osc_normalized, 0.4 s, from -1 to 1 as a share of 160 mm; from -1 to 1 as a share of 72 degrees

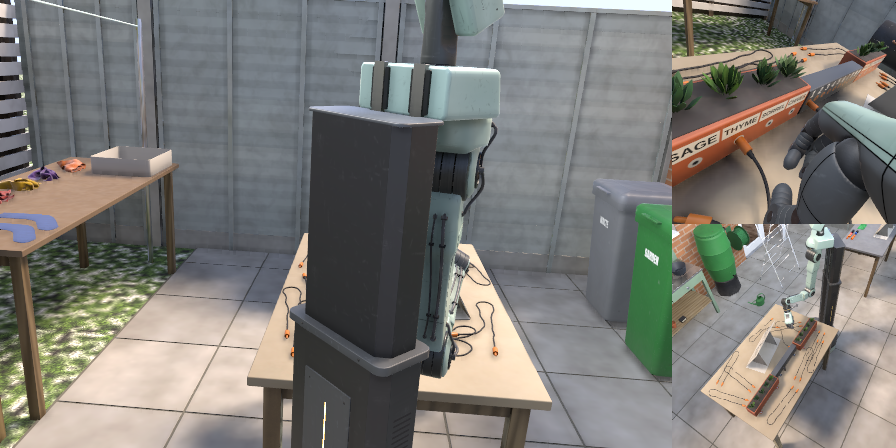R 356 327 71, -25 5 -97, 31 95 -3, 9, tips 22 36 128, 24 76 129, 8 52 88, -13 48 79. Base. Camera -731 -655 803, 62 73 -30, 77 -63 5

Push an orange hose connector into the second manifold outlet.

[-0.271, -0.204, -0.136, -0.040, -0.004, -0.018, 0.81, 0.000, -0.010, 0.008, 0.001, 0.015, 0.009, 0.000, -0.002, 0.010, 0.000, 0.000, 0.000, 0.000, 0.000, 0.000]
